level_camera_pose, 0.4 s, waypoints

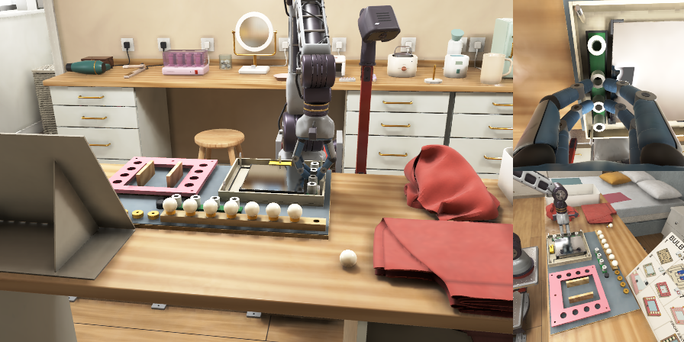R 134 460 1144, -1 100 0, -99 -1 16, 13, tips 18 -15 146, 18 14 146, -18 15 146, -18 -15 146. Base. Camera 1314, -1 37 93, 100 2 0
R533615536499600500401499516013t500500500i500500500m500500500r500500500 B500500500

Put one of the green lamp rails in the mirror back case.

R533615536499600500401499516016t500499500i500501500m500501500r500499500
